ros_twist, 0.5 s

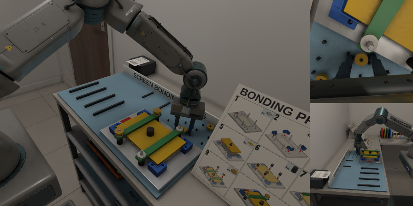R 594 -195 846, 0 1 -100, -52 85 0, 40. Base. Camera 121 -455 1323, 62 54 -58, 69 -72 7

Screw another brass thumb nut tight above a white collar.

twist: {linear: {x: 0.000, y: 0.000, z: -0.001}, angular: {x: 0.00, y: 0.00, z: 0.00}}
gripper: {position: 0.034}
cmd_vel: {linear: {x: 0.000, y: 0.000}, angular: {z: 0.000}}
